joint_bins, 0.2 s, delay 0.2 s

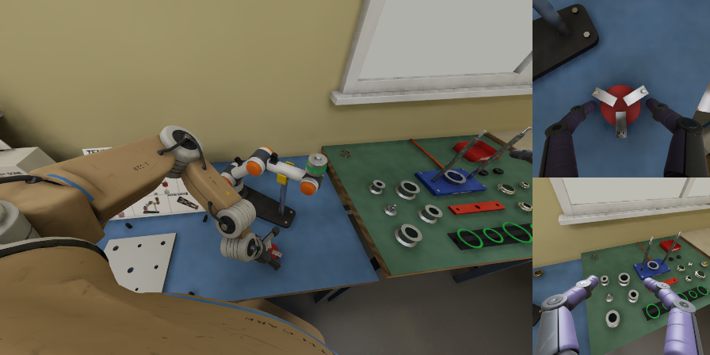R joints 140 65 -125 120 -45 -18 -139, 529 -342 447, 85 15 -51, 17 -99 0, 66, tips 0 -42 146, 0 41 147. L joints 74 17 -127 114 -39 -52 -128, 309 117 28, 37 -19 -91, -48 -88 -1, 72, tips 0 45 146, 0 -44 147. Torso joints 546. Base. Head 24 47. Camera 91 31 663, 62 28 -73, 41 -91 0

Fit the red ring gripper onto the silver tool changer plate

128 128 128 128 128 128 128 134 128 128 128 128 128 128 128 128 128 127 129 128 127 146 128 128 128 128 128 128 128 128 128 128 128 128
